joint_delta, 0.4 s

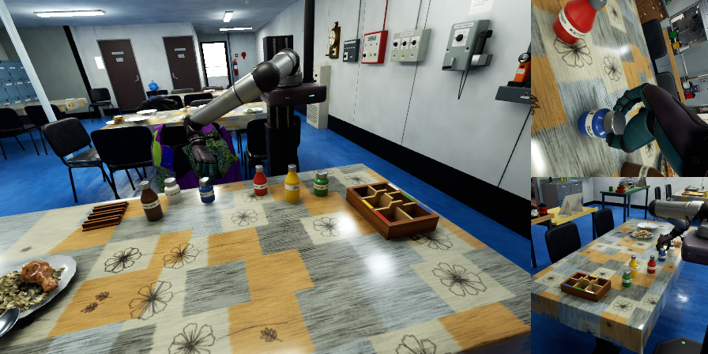R joints 29 96 -63 82 -53 -89 17, 366 -439 842, 20 -28 -94, 83 56 0, 39, tips 15 16 125, 24 70 125, 6 70 126, -10 40 66, -21 39 60. Torso joints 824. Base. Camera 1243 -358 1256, -88 16 -44, 21 98 -6

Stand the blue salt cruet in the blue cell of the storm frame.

R500500500500500500500482t502532492i499487496m499487495r500500497l501500497 B500500500
